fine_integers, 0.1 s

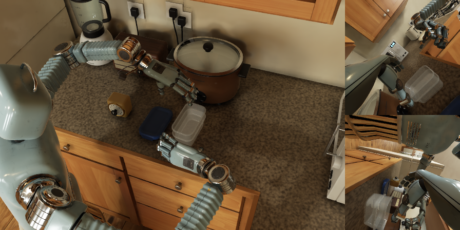R 497 -51 142, 54 70 -47, -79 61 0, 108, tips 16 25 127, 25 153 128, 7 153 128, -12 154 122, -27 154 105. L 556 138 191, 19 1 -98, -58 80 -11, 108, tips 16 -25 126, 25 -154 127, 7 -154 127, -12 -154 122, -27 -155 104. Camera 240 -713 1145, 21 61 -76, 92 -39 -5
49685,-5118,14232,-9270,18937,5616,10800,1600,2490,12684,2492,15273,12786,702,15340,12755,-1160,15422,12246,-2733,15371,10481,55584,13777,19065,-9239,28042,-809,10800,1613,-2519,12644,2523,-15363,12706,665,-15351,12701,-1155,-15407,12231,-2748,-15498,10373

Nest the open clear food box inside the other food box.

done
